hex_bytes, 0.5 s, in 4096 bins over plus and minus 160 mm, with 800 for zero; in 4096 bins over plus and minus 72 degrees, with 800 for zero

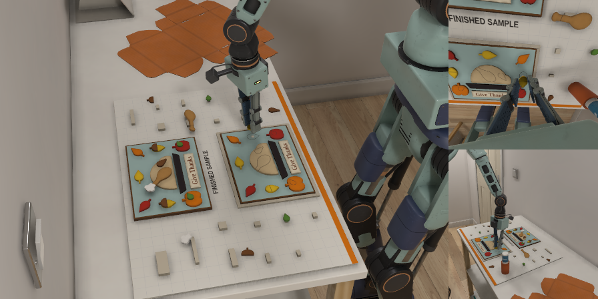R 62 952 1187, 10 99 5, -51 1 86, 22. Base. Camera 1018, 0 66 75, 100 1 0

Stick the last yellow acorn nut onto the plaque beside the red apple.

7FF80685B800800800E46800800800
